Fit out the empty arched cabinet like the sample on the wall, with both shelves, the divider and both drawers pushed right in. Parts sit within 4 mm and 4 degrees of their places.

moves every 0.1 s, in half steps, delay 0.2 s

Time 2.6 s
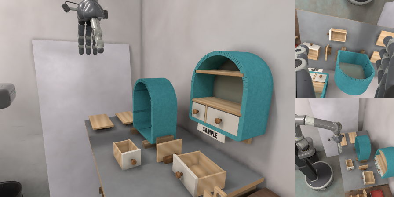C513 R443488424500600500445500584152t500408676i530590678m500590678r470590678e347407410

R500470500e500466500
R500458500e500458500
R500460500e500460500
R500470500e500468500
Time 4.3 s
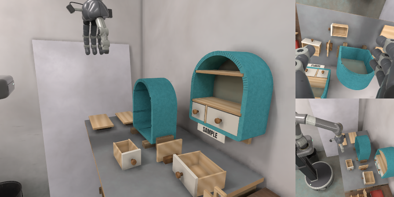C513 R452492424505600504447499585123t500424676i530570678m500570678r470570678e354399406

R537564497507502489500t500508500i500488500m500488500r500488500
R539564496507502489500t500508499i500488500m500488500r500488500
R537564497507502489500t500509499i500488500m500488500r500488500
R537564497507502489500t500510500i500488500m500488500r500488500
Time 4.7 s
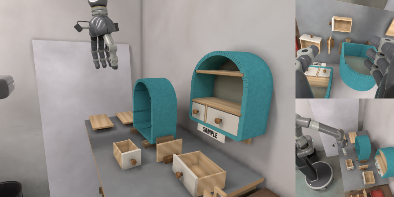C513 R461508423513599509448499585098t500433676i530554678m500554678r470554678e362402402

R537562497507502489500t500511500i500488500m500488500r500488500
R539562496507502489500t500511500i500488500m500488500r500488500
R539564496507502489500t500511500i500488500m500488500r500488500
R539564496507502489500t500512500i500495500m500495500r500495500
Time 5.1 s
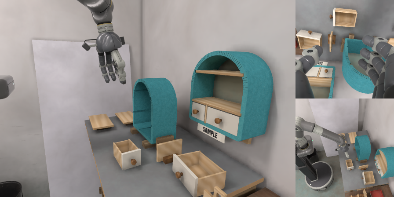C513 R469520423519597513449498586076t500443676i530542678m500542678r470541678e371407398

R539564496507502489500t500512500i500495500m500495500r500495500
R539564496507502489500t500512500i500496500m500496500r500496500
R539564496507502489500t500512500
R539564496507502489500t500502500i500498500m500498500r500498500
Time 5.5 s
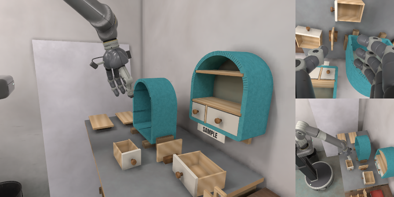C513 R479536422526595518450498587052t500457676i530532678m500532678r470532678e381414394

R537564495505502490500t500510498i500494499m500494499r500494499
R536564496505502490500t500503500i500499500m500499500r500499500
R537564497507502489500t500510498i500496499m500496499r500496499
R539564496507502489500t500502500i500502500m500502500r500503500
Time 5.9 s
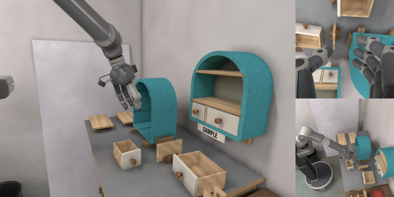C513 R486548422532593521451497587040t500465675i530528678m500528678r470528678e391423389

R539564496508502491500
R539564496507502489500t500499501
R539564496507502489500
R539564496505504490500
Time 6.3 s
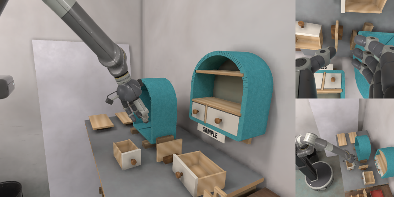C513 R495563421538589525452496587037t500468675i530529678m500529678r470529678e400435384

R537562497505504490500
R535562501505502490500
R537560503505502493500
R535558507503502495500
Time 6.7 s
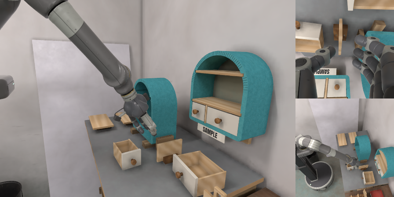C513 R503576421544585528453495588038t500468676i530529678m500529678r470530678e407449379

R533556511503500495500
R530554514502500496500
R530552514
R527548516
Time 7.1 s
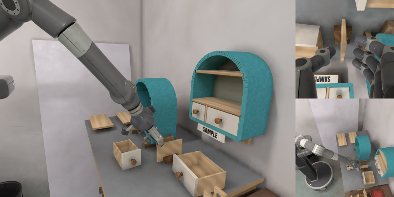C513 R511589423547583530453494588038t500468676i530529678m500529678r470530678e413464379

R522538513
R513526510
R507512505
hold
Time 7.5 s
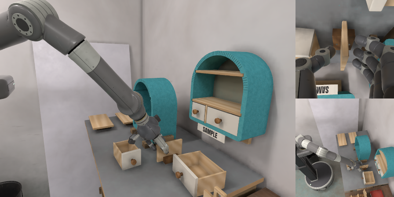C513 R516599426547583530453494588038t500468676i530529678m500529678r470530678e417473383

hold
hold
Rt500505500i500496500m500496500r500496500
R500500500
Rt500505500
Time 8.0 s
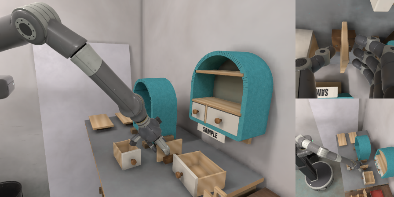C513 R517600426547583530453495588038t500468676i530529678m500529678r470530678e417473383

Rt500505500i500496500m500496500r500496500
Rt500505500i500496500m500496500r500496500
Rt500505500
Rt500505500i500496500m500496500r500496500
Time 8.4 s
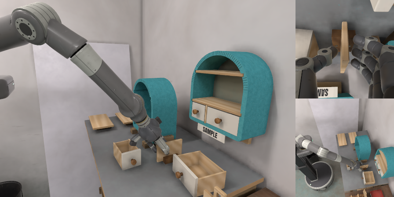C513 R517600426547583530453495588027t500474676i530525678m500525678r470525678e417474383

Rt500505500i500496500m500496500r500496500
Rt500505500
Rt500505500i500496500m500496500r500496500
Rt500505500i500496500m500496500r500496500
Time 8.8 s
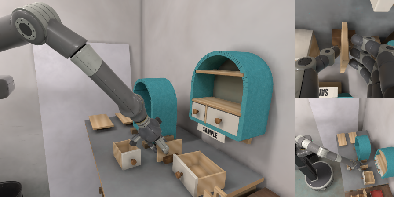C513 R517600426547583530453495588017t500480676i530520678m500520678r470521678e417474383

Rt500505500r500496500
Rt500502500i500496500m500496500r500496500
Rt500499500i500496501m500501501r500501501
R500500500t500505498i500499500m500499500r500499500
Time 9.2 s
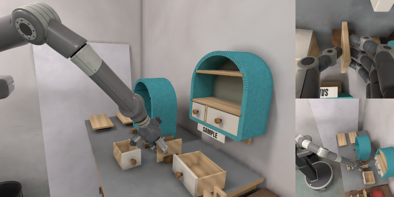C513 R517600426547583530453495588009t500484676i530516678m500516678r470517678e417474383

Rt500515494i500495498m500494498r500494498
Rt500524488i500490495m500489495r500489495
Rt500525487i500488494m500487494r500487494
R500492500t500524488i500487495m500486495r500486495
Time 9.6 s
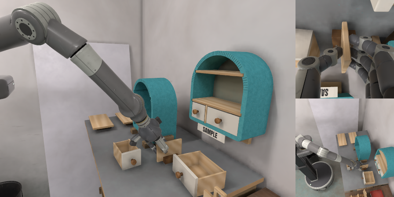C513 R517600426547583530453495588007t500486675i530515678m500516678r470517678e417474383

R500478500i500487495m500487495
R497458500
R492440496
R469434485498500504500
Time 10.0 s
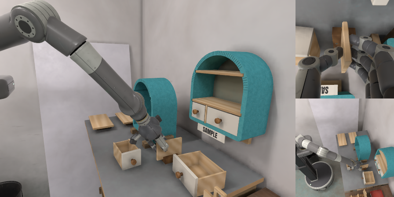C513 R517595426548583530453495588006t500486675i530515678m500516678r470516678e416470383

R435442466495500510500
R407454455493500514500
R395460453493498516500
R393466476493498519500
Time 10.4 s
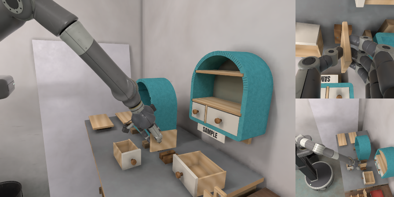C513 R504583420543586527454495589006t500486675i530515678m500516678r470516678e408452380

R393470512493500519500
R403476556491500518500
R423486592492498515500
R441492613495498512500e501462612
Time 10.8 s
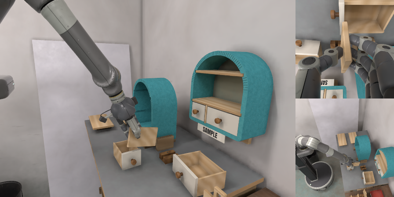C513 R479575425531593522454494589006t500486675i530515678m500516678r470516678e400435386

R449496616496500511500e499472616
R451494618495500510500e492478611
R449494616495500510500
R451496615495500510500
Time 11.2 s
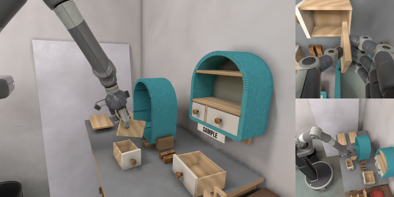C513 R469575447525595520454494589006t500486675i530515678m500516678r470516678e400428410

R458500614495500510500
R474510606495500507500
R498524588498500504500
R513530562500500503500
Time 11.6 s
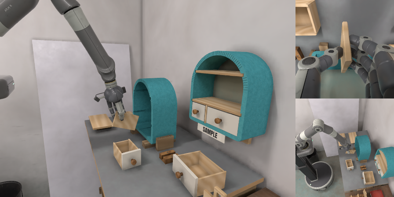C513 R460575471519597516455494589006t500486675i530515678m500516678r470516678e397428431

R518524537
R513514518
R505504506
hold
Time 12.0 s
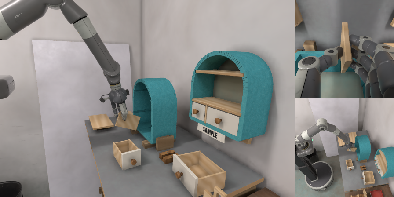C513 R463580481517597516455493589006t500486675i530515678m500516678r470516678e401435438

hold
hold
R507500502503500500500
R515502503507500502500
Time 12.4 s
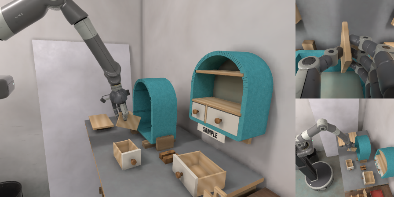C513 R464580481517597516455493589006t500486675i530515678m500516678r470516678e401435438

R520502502508500501500
R522500505506500500500
R519500510503500500500
R522502510503500497500t500522489i500486494
